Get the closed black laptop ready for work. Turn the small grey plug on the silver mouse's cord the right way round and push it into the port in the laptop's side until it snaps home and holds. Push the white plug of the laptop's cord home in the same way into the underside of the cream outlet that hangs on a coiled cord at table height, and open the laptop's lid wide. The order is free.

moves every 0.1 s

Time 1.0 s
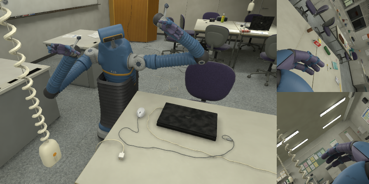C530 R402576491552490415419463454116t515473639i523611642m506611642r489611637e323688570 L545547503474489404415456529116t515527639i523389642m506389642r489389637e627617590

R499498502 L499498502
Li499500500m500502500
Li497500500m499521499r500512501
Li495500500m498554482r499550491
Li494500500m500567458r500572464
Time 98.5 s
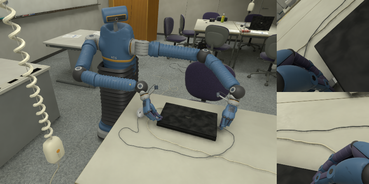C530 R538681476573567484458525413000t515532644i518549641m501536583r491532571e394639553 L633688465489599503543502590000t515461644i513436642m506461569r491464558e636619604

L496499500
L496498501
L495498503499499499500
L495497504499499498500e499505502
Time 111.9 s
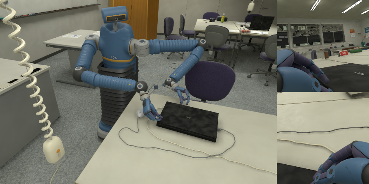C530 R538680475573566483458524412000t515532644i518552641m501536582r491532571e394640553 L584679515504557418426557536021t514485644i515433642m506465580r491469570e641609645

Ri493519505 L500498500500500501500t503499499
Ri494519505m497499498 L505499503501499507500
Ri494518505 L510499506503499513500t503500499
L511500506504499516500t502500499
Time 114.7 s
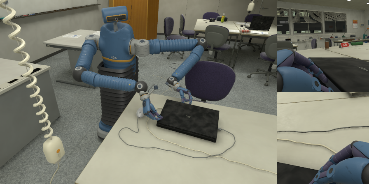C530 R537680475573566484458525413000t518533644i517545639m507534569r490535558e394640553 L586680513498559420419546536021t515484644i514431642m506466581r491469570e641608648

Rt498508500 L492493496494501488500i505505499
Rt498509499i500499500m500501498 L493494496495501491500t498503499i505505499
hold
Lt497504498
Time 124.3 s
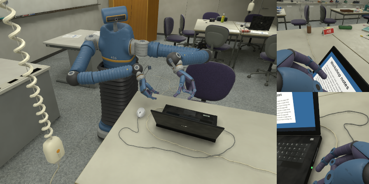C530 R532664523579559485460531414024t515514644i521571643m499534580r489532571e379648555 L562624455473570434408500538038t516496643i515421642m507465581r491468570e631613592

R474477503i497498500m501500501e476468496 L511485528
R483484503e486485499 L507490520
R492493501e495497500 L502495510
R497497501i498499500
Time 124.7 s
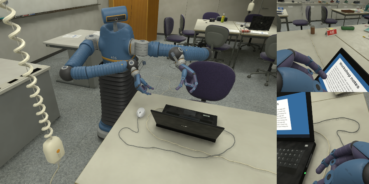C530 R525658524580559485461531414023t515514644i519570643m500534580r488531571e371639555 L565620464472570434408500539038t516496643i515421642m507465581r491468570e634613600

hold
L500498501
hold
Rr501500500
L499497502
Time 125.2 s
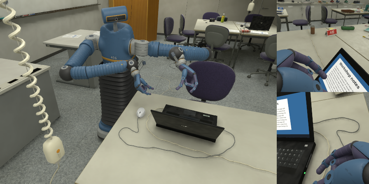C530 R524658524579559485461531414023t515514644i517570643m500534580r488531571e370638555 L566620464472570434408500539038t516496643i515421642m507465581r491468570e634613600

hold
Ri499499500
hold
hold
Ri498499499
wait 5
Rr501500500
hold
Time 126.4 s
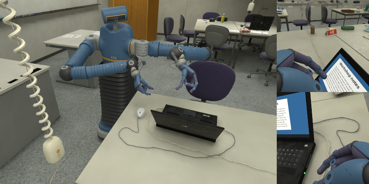C530 R524658524579559485461531414023t515514644i515570642m500534580r489531571e370638555 L566620464472570434408500539038t516496643i515421642m507465581r491468570e634613600

hold
hold
hold
hold
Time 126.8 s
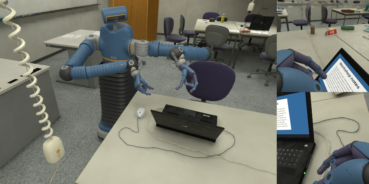C530 R524658524579559485461531414023t515514644i515570642m500534580r490531571e370638555 L566620464472570435408500539038t516496643i515421642m507465581r491468570e634613600

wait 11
Rm500501500
Rr499500500
hold
hold
Rr501500500
done
